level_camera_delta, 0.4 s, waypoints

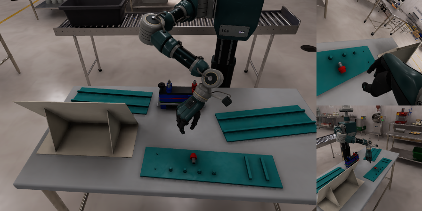R 93 639 583, -1 100 1, -87 -1 -50, 16, tips 14 26 124, 15 69 126, 6 44 74, -10 40 66, -22 39 59. Base. Camera 751, -2 66 75, 100 4 0

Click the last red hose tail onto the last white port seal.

R517528428500558499499t500500500i500500500m500500500r500500500l500500500 B500500500
